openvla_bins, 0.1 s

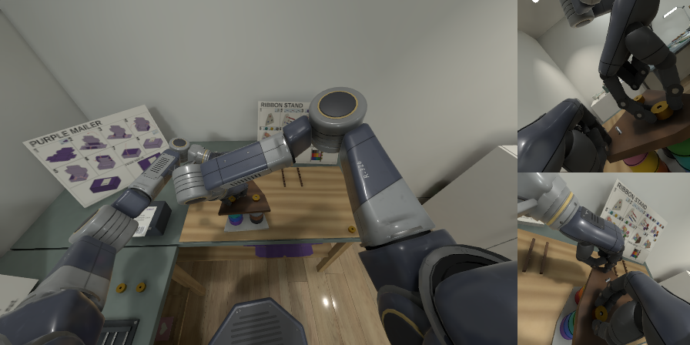R -89 86 572, 0 67 74, 50 -64 58, 17, tips 15 31 124, 24 62 125, 6 62 125, -10 43 56, -22 41 51. L -63 20 644, 58 60 55, -81 33 49, 0, tips 21 -44 80, 17 -49 124, 6 -44 75, -10 -40 66, -23 -38 59. Base. Camera 642, 0 -68 -73

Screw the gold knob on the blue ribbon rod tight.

128 128 128 127 127 127 47 127 125 128 128 130 128 128 130 128 128 128 128 128 128 128 128 128 128 128 128 128 0 128 128 128 128 128 128 128 128 128 128 128 128 128 128 128 128 128 128
